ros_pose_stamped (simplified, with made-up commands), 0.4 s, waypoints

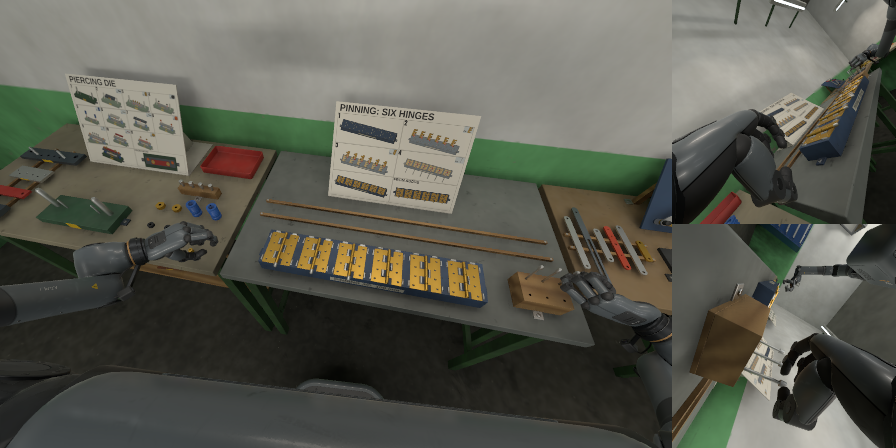R 448 -535 114, 97 22 -7, -20 96 21, 7, tips 17 30 107, 25 63 109, 6 44 74, -13 40 66. L 439 369 95, 37 -52 -77, -45 63 -64, 15, tips 17 -24 108, 26 -68 109, 6 -44 75, -13 -40 67. Base. Head 6 54. Camera 123 7 676, 59 6 -81, 10 -99 0
right_pose: {position: {x: 0.4484, y: -0.5350, z: 0.1136}, orientation: {x: 0.000, y: 0.730, z: 0.147, w: 0.667}}
right_gripper: {position: 0.0071}
right_thumb: {thumb_x: 0.0170, thumb_y: 0.0299, thumb_z: 0.1072}
right_index: {index_x: 0.0254, index_y: 0.0631, index_z: 0.1090}
right_middle: {middle_x: 0.0056, middle_y: 0.0440, middle_z: 0.0745}
right_ring: {ring_x: -0.0131, ring_y: 0.0399, ring_z: 0.0662}
left_pose: {position: {x: 0.4385, y: 0.3694, z: 0.0947}, orientation: {x: -0.288, y: 0.896, z: -0.322, w: 0.104}}
left_gripper: {position: 0.0151}
left_thumb: {thumb_x: 0.0169, thumb_y: -0.0244, thumb_z: 0.1078}
left_index: {index_x: 0.0259, index_y: -0.0680, index_z: 0.1093}
left_middle: {middle_x: 0.0056, middle_y: -0.0439, middle_z: 0.0746}
left_ring: {ring_x: -0.0131, ring_y: -0.0402, ring_z: 0.0665}
base: {forward: 0.0000, left: 0.0000, turn_left: 0.000}
head: {pan: 0.100, tilt: 0.940}

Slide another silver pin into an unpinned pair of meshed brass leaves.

right_pose: {position: {x: 0.4505, y: -0.5348, z: 0.1136}, orientation: {x: -0.001, y: 0.727, z: 0.147, w: 0.670}}
right_gripper: {position: 0.0012}
right_thumb: {thumb_x: 0.0170, thumb_y: 0.0339, thumb_z: 0.1072}
right_index: {index_x: 0.0244, index_y: 0.0581, index_z: 0.1090}
right_middle: {middle_x: 0.0056, middle_y: 0.0440, middle_z: 0.0743}
right_ring: {ring_x: -0.0132, ring_y: 0.0399, ring_z: 0.0663}
left_pose: {position: {x: 0.4384, y: 0.3696, z: 0.0949}, orientation: {x: -0.288, y: 0.896, z: -0.322, w: 0.104}}
left_gripper: {position: 0.0157}
left_thumb: {thumb_x: 0.0169, thumb_y: -0.0237, thumb_z: 0.1086}
left_index: {index_x: 0.0258, index_y: -0.0681, index_z: 0.1093}
left_middle: {middle_x: 0.0056, middle_y: -0.0443, middle_z: 0.0743}
left_ring: {ring_x: -0.0133, ring_y: -0.0402, ring_z: 0.0666}
base: {forward: -0.0005, left: -0.0001, turn_left: 0.000}
head: {pan: 0.103, tilt: 0.940}
